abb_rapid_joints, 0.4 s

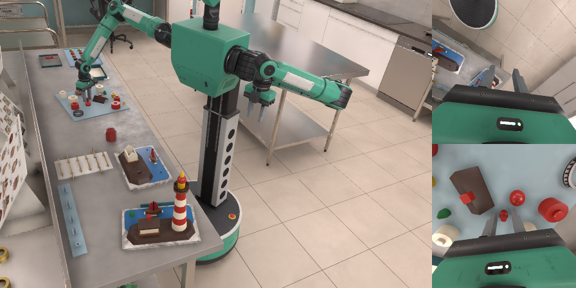R joints 32 98 -82 93 -83 39 -113, 291 -697 27, 0 1 -100, 96 26 1, 33. L joints 106 100 -78 134 -71 111 -143, 306 449 411, 0 -2 -100, 1 100 -2, 40. Torso joints 810. Base. Camera 1384 1017 1085, -68 -47 -56, -62 78 10
T_ROB_R: MoveAbsJ [31.6,97.6,-82.2,93.0,-82.5,39.5,-113.1], vmax, fine, tool0;
T_ROB_R: g_MoveTo 32.8;
T_ROB_L: MoveAbsJ [105.7,99.9,-78.2,134.3,-71.0,110.6,-142.7], vmax, fine, tool0;
T_ROB_L: g_MoveTo 39.9;
Set_torso [809.8];
Set_base [0.0,0.0,0.0];

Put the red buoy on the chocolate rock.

T_ROB_R: MoveAbsJ [31.4,97.2,-82.4,92.7,-82.7,39.1,-113.0], vmax, fine, tool0;
T_ROB_R: g_MoveTo 0.0;
Set_base [-0.2,-0.2,0.0];
